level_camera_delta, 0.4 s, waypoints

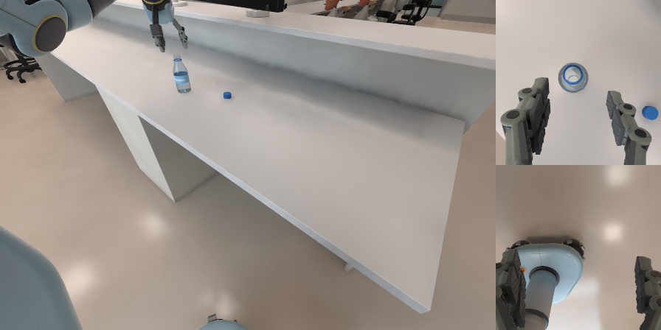R 470 302 84, -3 100 -3, 75 0 -66, 104. L -247 172 755, -2 86 51, 100 0 5, 60. Camera 343, 0 69 72, 100 0 0

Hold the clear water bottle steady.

R500500500 L494516514501500500492
